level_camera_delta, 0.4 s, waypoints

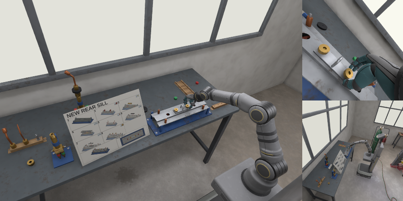R 304 867 918, 0 100 0, -45 0 89, 35, tips 13 16 104, 20 61 105, 5 65 105. Base. Camera 960, 4 67 74, 100 -7 0

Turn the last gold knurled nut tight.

R496499498500484500498t500501500i500500500m500497501 B500500500
